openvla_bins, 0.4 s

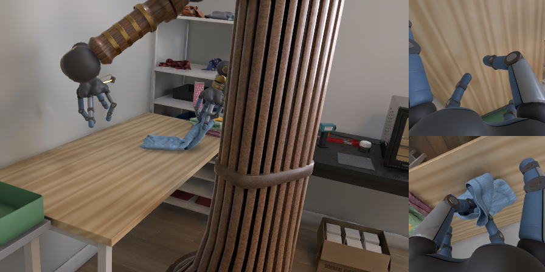R -7 -80 1815, -38 88 28, -92 -35 -18, 1, tips 0 -9 175, 115 0 177, 0 12 175, -116 0 177. L -446 -75 1526, 17 93 32, 98 -18 0, 44, tips 0 32 179, 146 0 157, 0 -31 179, -145 0 159. Base. Camera 1427, 9 -94 -32

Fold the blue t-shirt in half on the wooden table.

109 117 123 127 132 115 0 128 128 128 128 128 128 128 128 128 128 128 128 128 128 128 128 128 128 58 128 128 128 128 128 128 128 128 128 128 128 128 128 128 128
